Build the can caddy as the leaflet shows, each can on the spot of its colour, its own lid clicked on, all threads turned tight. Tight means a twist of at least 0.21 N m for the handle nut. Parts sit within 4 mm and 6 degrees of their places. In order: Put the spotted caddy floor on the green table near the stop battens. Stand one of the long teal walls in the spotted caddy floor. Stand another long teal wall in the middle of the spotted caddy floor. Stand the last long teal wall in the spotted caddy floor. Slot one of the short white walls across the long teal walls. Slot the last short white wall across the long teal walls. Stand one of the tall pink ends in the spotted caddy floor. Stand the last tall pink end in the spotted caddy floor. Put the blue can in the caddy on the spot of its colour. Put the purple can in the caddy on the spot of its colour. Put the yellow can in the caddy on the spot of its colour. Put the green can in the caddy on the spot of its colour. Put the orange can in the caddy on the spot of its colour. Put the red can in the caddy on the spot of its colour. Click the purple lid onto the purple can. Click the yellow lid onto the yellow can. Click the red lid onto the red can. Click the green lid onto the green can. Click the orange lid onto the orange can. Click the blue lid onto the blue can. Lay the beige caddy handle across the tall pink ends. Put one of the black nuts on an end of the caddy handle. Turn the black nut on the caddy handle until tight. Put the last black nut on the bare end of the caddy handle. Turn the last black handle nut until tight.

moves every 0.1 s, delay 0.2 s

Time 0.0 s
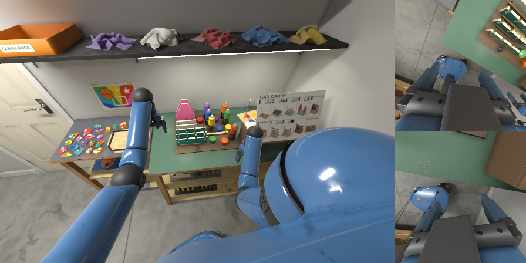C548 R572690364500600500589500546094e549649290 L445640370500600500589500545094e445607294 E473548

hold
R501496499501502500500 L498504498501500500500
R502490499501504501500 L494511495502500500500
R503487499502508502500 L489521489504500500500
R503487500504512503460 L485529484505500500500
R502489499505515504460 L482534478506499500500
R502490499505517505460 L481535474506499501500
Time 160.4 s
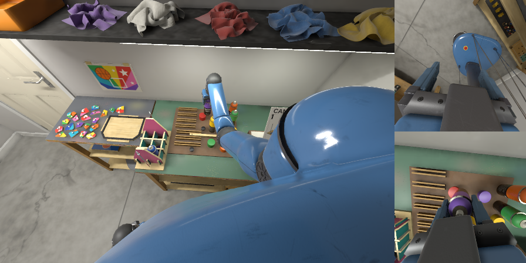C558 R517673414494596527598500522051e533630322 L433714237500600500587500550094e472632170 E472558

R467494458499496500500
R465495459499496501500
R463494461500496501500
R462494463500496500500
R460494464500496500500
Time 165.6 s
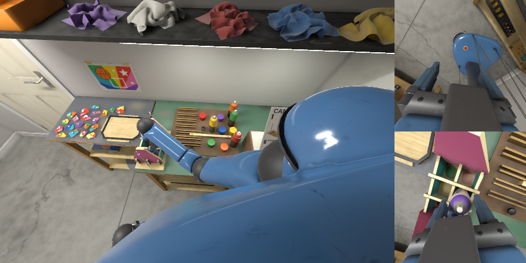C558 R436680352488596525590500544063e506639292 L434714237500600500587500550094e472632170 E472558

R537475516500497500500
R543484518500496500500
R546491519500496499500
R547496519500496499500
R546500519500496500500
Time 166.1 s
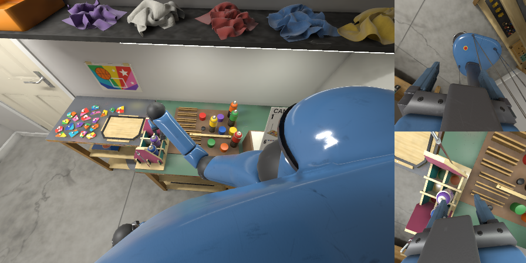C558 R452666359486596525588501548063e513641294 L434714237500600500587500550094e472632170 E472558

R546503519500496500500
R546505520500496499500
R546506519500496499500
R546506519500496500500
R546507519500496500500
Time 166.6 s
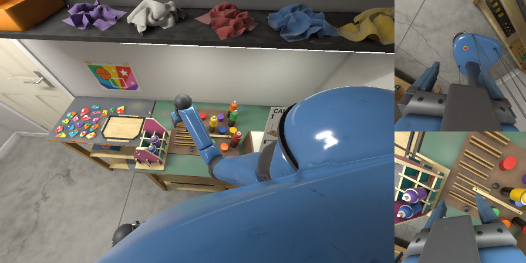C558 R478666369485596523584500555070e524644294 L433714237500600500587500550094e472632170 E472558

R546507519500496499500
R546507519500496499500
R546506519500497500500
R545506519500497500500
R541506518
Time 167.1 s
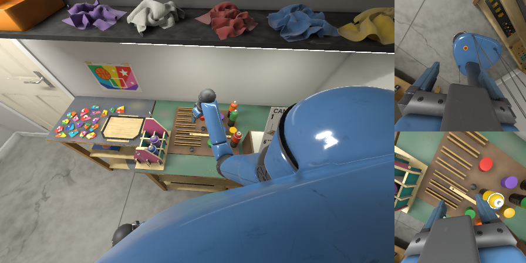C558 R504670380483596521579500562070e533644296 L433714237500600500587500550094e472632170 E472558

R536505515501499499500
R527503511501499499500
R518502507
R509501503
R502500501500500500500
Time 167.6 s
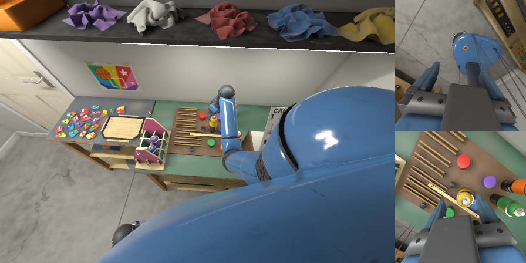C558 R526673389482596521576500565070e540643301 L433714236500600500587500550094e472632170 E472558

hold
hold
R499506500
R499513499
R499520499
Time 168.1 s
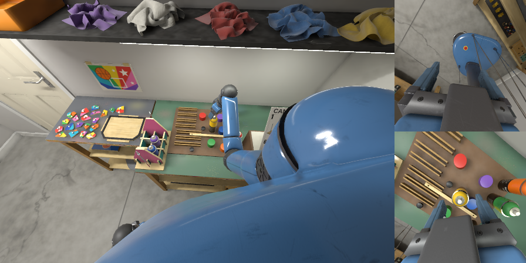C558 R527674390482596521576500565070e540643301 L433714237500600500587500550094e472632170 E472558

R498524499
R499525499
R500524500
R500520500
R500515500
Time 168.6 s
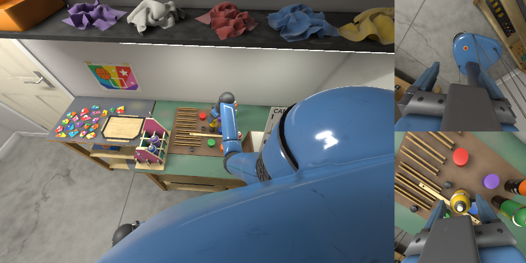C558 R527686389482596521576500565070e540644299 L433714237500600500587500550094e472632170 E472558

R500508500
hold
hold
R500499499500500500460
R500500499500500500460
R500500500500500500460
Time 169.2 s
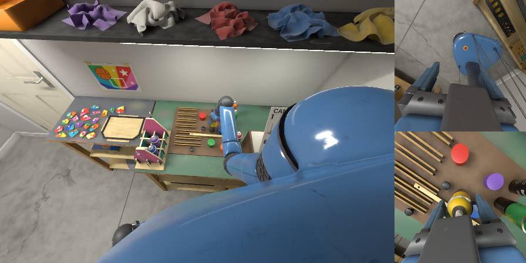C558 R527691389482596521576500565070e540644298 L433714237500600500587500550094e472632170 E472558

R500500500500500500460
R500500500500500500460
R500500500500500500490
R500500500500500500490
R500500500500500500490
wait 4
R500490500
R499480500
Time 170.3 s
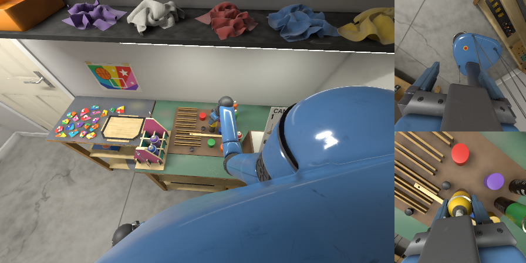C558 R527691389482596521576500565051e540644298 L433714237500600500587500550094e472632170 E472558

R494468499501499500500
R488459497502498500500
R480455496503497500500
R473456494504496500500
R467460492505495500500
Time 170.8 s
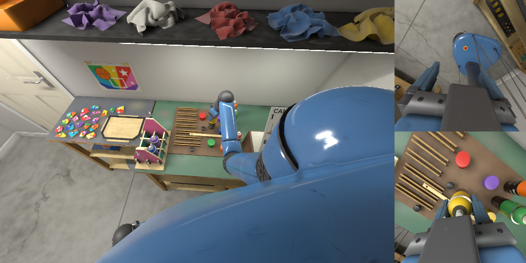C558 R523676388482596523575498566051e538644299 L433714236500600500587500550094e472632170 E472558

R463463490505495501500
R460467488505495502500
R458470487505494502500
R457473485505494503500
R456475484505494503500
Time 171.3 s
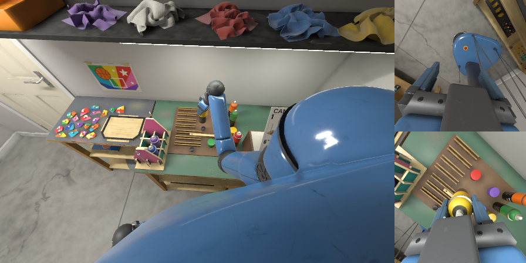C558 R503655383478593530568493573051e531643300 L433714236500600500587500550094e472632170 E472558

R455478483504494503500
R454480481503494503500
R454483480503494504500
R453485479502494504500
R453488479501495503500
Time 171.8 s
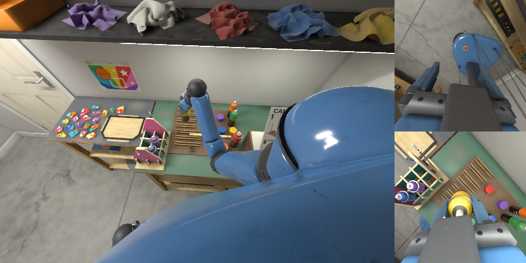C558 R480644375471589534561490579051e524642300 L433714236500600500587500550094e472632170 E472558

R453491478500495503500
R452495478499495503500
R452499478499496502500
R452504479497497501500
R453509480496498500500
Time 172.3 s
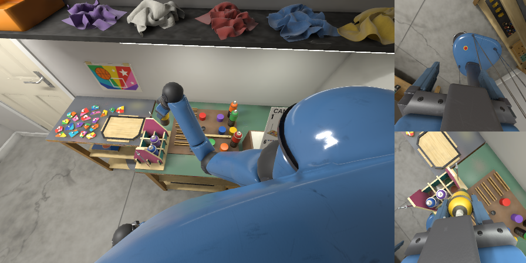C558 R453638363463587532553492584051e514640298 L433714237500600500587500550094e472632170 E472558

R455516483495500498500
R458523487494501496500
R464532491493502494500
R472539495493503493500
R483542500494503493500
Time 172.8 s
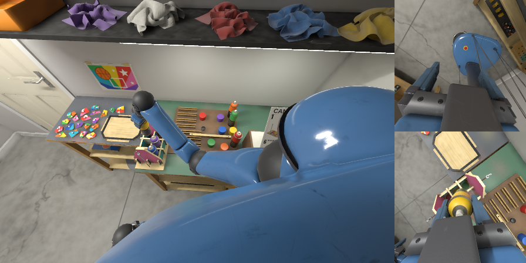C558 R427646353465591524552498586051e501635297 L433714237500600500587500550094e472632170 E472558

R492540503496503494500
R498530503497502496500
R501520502
R502510501500501500500
hold
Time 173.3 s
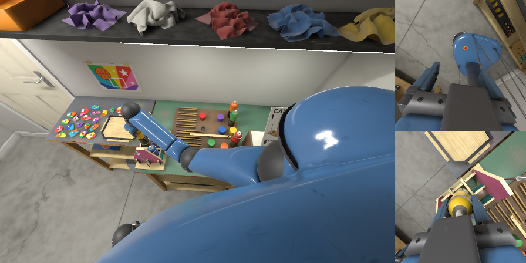C558 R418667353477596516556500583051e495630299 L434714236500600500587500550094e472632170 E472558

hold
hold
R500502500
R500504500
R500505500
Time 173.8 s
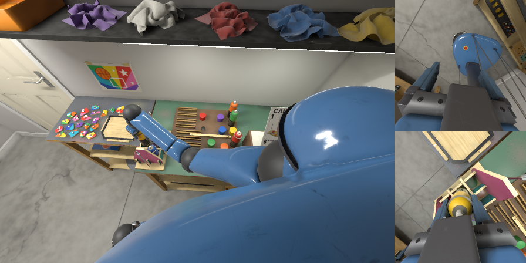C558 R418670353477596516556500583051e495631299 L434714237500600500587500550094e472632170 E472558

R500505500
R500507500
R500507500
R501504500
hold
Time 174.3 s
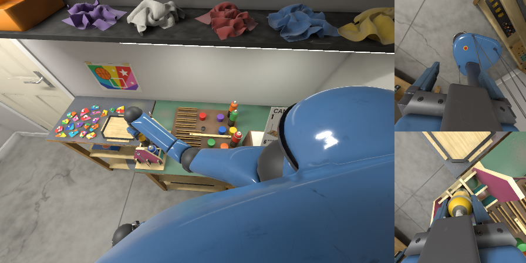C558 R418674353477596516556500583051e496631298 L434714237500600500587500550094e472632170 E472558

hold
hold
R500509499
R500519499
R500524500
R500524500
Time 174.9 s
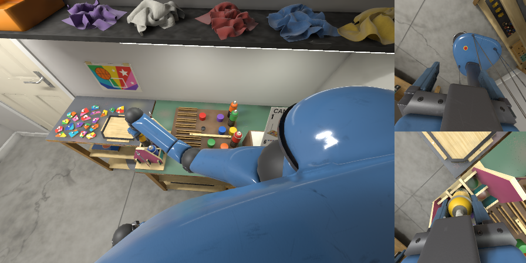C558 R418676353477596516556500583051e496631298 L433714237500600500587500550094e472632170 E472558

R501520499
R501514499
R500509500
R500506500500500499512
hold
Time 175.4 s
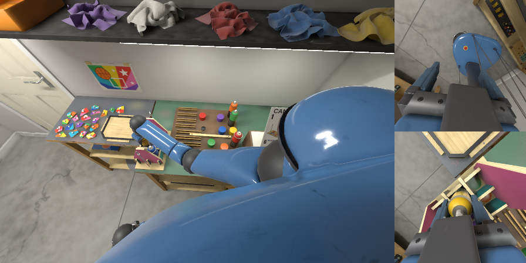C558 R418688353477596516556500583051e497632297 L434714236500600500587500550094e472632170 E472558

hold
hold
R501501500499500500500
R500500500
hold
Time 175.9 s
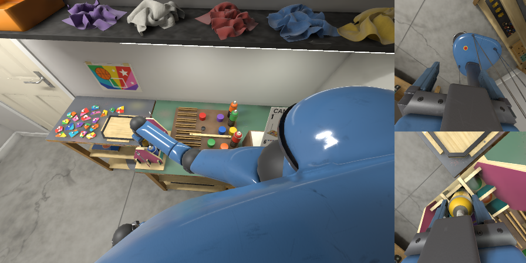C558 R418690353478596516556500583062e496632298 L434714237500600500587500550094e472632170 E472558

hold
hold
hold
R500491500
R501480500
R503470501
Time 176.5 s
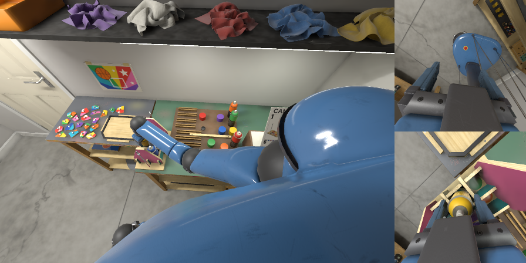C558 R418690353478596515556500583063e496632298 L434714237500600500587500550094e472632170 E472558

R508465503500501500500
R521467507501503500500
R535474512501504501507
R544483516500507501500
R549490517501509501500
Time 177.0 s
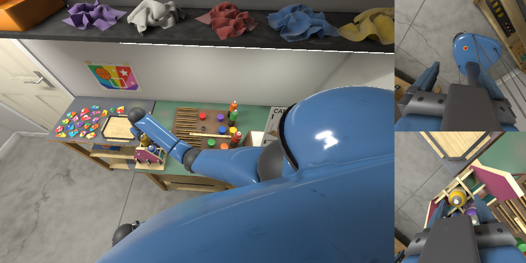C558 R423674355478596516558500581063e499633298 L434714237500600500587500550094e472632170 E472558

R550496518501511501500
R550500518501512501500
R549502518502512501500
R549502517502512501500
R549501517502512501500
